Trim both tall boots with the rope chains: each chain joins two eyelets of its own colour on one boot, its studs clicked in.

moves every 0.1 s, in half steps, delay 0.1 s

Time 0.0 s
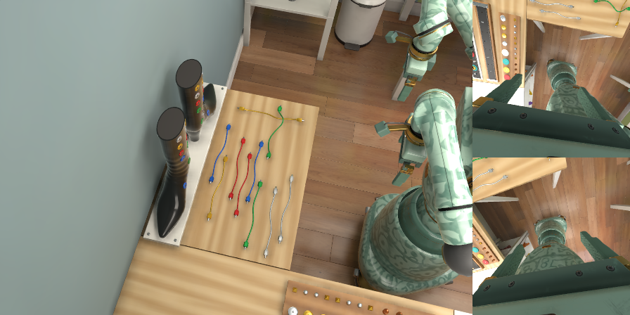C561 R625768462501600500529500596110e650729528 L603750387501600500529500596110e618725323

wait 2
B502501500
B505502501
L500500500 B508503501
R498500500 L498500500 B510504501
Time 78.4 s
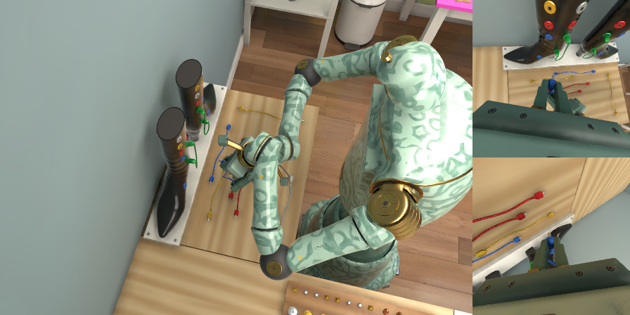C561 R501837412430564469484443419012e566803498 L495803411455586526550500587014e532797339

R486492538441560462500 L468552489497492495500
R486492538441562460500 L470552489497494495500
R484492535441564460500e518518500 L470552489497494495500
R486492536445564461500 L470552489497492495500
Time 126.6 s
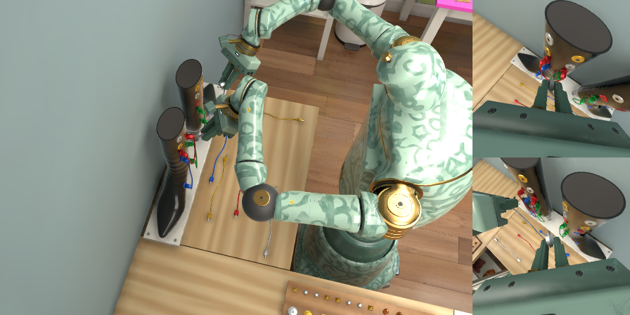C561 R495780467454581464440501580012e573753534 L481791430441580490484500599014e519758364

hold
hold
L492502510
L481504522
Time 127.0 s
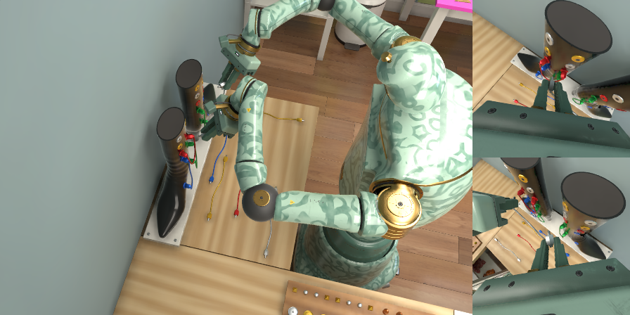C561 R495780467454581464440501580012e573753534 L481791430441580490484500599014e519758364

L468504532
L464504535502500500500
L469502522
L476500505
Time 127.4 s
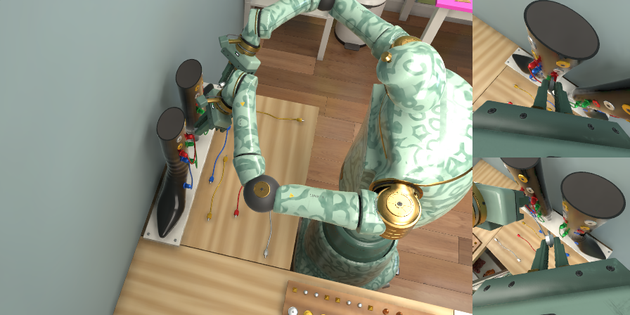C561 R495781467454581464440501580012e573753534 L475792436442581490483501599014e520760372

L482498496
L487498493
hold
hold
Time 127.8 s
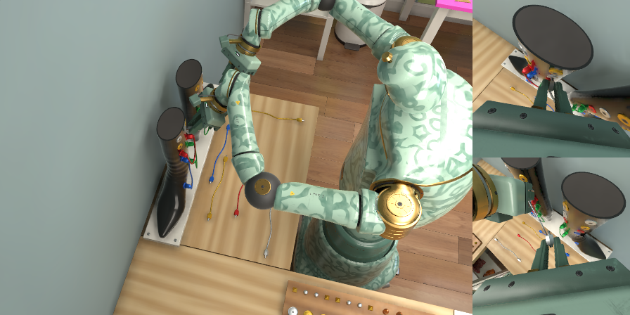C561 R495780467454581464440501580012e573753534 L471792437442581491484500599014e520761373

hold
hold
hold
hold
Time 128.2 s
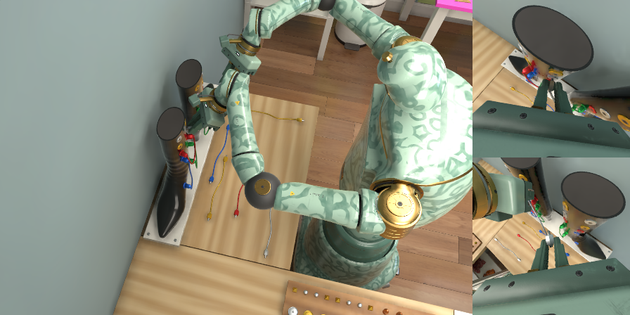C561 R495780467454581464440501580012e573753534 L471792437442581491484500599014e520761373

L493498496500498502510
L493498496500498502504
hold
L493498496499500504500
